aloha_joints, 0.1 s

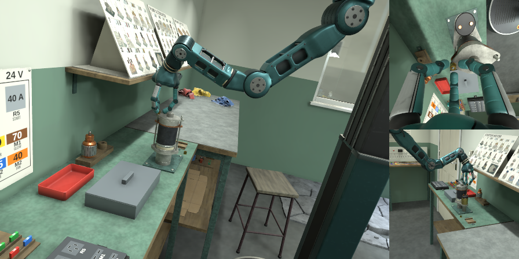R joints -18 37 76 -34 -86 -127, 611 112 218, 6 1 -100, -77 64 -4, 23, tips 0 -20 152, 16 9 152, -18 10 152. Torso joints 813. Base. Camera 273 985 462, 21 -93 -31, -95 -27 18
[-0.322, 0.645, 1.328, -0.588, -1.506, -2.211, 0.15, 0.000, -0.020, 0.152, 0.016, 0.009, 0.152, -0.018, 0.010, 0.152, 0.813, 0.000, 0.000, 0.000]

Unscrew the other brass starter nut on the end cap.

[-0.342, 0.758, 1.115, -0.717, -1.723, -1.760, 0.16, 0.000, -0.020, 0.152, 0.017, 0.010, 0.152, -0.018, 0.010, 0.153, 0.813, 0.000, 0.000, 0.000]
